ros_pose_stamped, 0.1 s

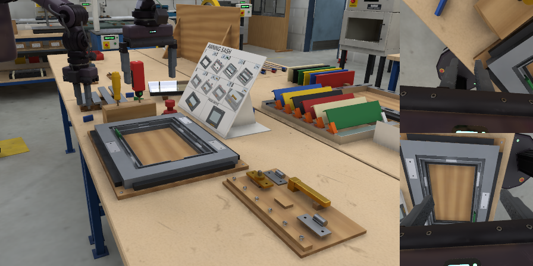R 376 -245 267, 0 0 -100, -96 26 0, 110. L 424 172 107, 0 -1 -100, 37 -93 0, 26. Base. Camera -175 -889 452, 70 61 -37, 66 -75 0
right_pose: {position: {x: 0.3760, y: -0.2446, z: 0.2674}, orientation: {x: -0.607, y: 0.795, z: 0.001, w: 0.001}}
right_gripper: {position: 0.1100}
left_pose: {position: {x: 0.4240, y: 0.1718, z: 0.1070}, orientation: {x: 0.982, y: 0.190, z: -0.001, w: 0.002}}
left_gripper: {position: 0.0264}
base: {forward: 0.0000, left: 0.0000, turn_left: 0.000}

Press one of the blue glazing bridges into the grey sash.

right_pose: {position: {x: 0.3762, y: -0.2433, z: 0.2675}, orientation: {x: -0.607, y: 0.795, z: 0.000, w: 0.001}}
left_pose: {position: {x: 0.4496, y: 0.2244, z: 0.1014}, orientation: {x: 0.996, y: 0.086, z: -0.002, w: 0.002}}
